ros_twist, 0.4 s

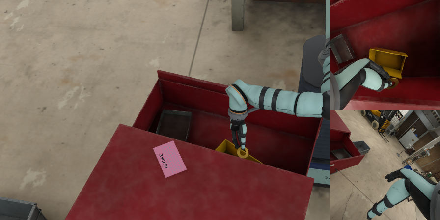R 405 20 486, 0 0 -100, 100 0 0, 81, tips 13 -10 103, 18 89 104, 3 90 105. L 407 562 187, -29 78 -56, -42 42 81, 0, tips 13 -33 104, 18 -44 105, 4 -45 105. Camera 329 1384 1471, 23 -58 -78, -97 -22 -12

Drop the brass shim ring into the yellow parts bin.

right_twist: {linear: {x: 0.000, y: 0.000, z: 0.000}, angular: {x: 0.00, y: 0.00, z: 0.00}}
right_gripper: {position: 0.081}
right_thumb: {thumb_x: 0.000, thumb_y: 0.000, thumb_z: 0.000}
right_index: {index_x: 0.000, index_y: 0.000, index_z: 0.000}
right_middle: {middle_x: 0.000, middle_y: 0.000, middle_z: 0.000}
left_twist: {linear: {x: 0.025, y: 0.006, z: -0.089}, angular: {x: -0.29, y: -0.24, z: 0.57}}
left_gripper: {position: 0.000}
left_thumb: {thumb_x: 0.000, thumb_y: 0.000, thumb_z: 0.000}
left_index: {index_x: 0.000, index_y: 0.000, index_z: 0.000}
left_middle: {middle_x: 0.000, middle_y: 0.000, middle_z: 0.000}
